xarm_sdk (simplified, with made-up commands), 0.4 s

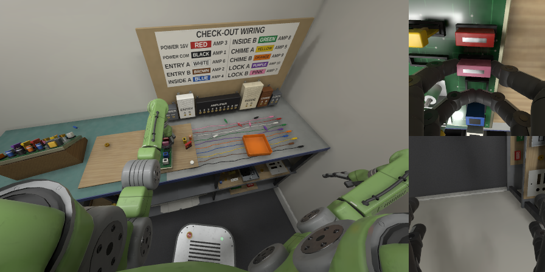R 317 -544 126, 0 0 -100, 98 20 0, 126, tips 18 -74 147, 18 74 147, -18 74 147, -18 -74 147. L 533 265 56, -13 4 -99, 23 -97 -7, 29, tips 18 19 145, 18 -25 146, -18 -6 141, -18 4 141. Base. Camera 103 3 711, 62 6 -78, 9 -100 0
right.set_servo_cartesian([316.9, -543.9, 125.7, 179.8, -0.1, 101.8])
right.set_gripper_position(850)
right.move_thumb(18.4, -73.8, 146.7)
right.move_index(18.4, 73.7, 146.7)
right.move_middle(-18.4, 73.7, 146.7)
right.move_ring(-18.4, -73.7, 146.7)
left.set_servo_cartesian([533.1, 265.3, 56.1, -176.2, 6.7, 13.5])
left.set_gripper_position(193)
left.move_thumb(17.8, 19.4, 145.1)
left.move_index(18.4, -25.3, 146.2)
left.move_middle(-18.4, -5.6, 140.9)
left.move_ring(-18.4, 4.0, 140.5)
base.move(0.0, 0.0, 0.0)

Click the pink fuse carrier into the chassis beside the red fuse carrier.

right.set_servo_cartesian([318.2, -543.2, 125.9, 179.9, -0.1, 101.8])
right.move_middle(-18.4, 73.6, 146.7)
left.set_servo_cartesian([528.2, 265.1, 41.9, -176.3, 8.0, 13.5])
left.set_gripper_position(93)
left.move_thumb(18.3, -13.0, 128.2)
left.move_index(19.4, 23.6, 119.0)
left.move_middle(-18.4, 20.9, 123.3)
left.move_ring(-18.4, -21.7, 122.7)
base.move(-0.1, 0.2, 0.0)
